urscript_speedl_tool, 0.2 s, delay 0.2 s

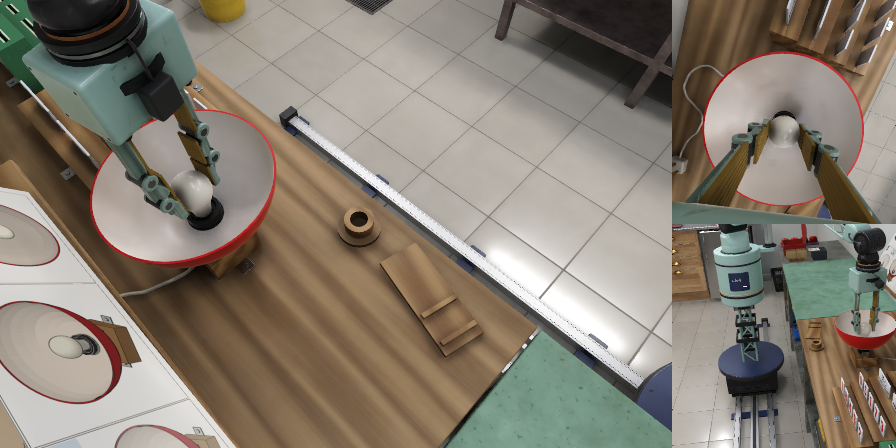R -232 501 358, 0 100 0, 55 0 83, 52. Camera 670, -6 86 50, 100 7 0

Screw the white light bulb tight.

speedl(in_tool([0.001, 0.002, 0.000, 0.01, 0.00, 1.48]), a=5)
rq_move(183)
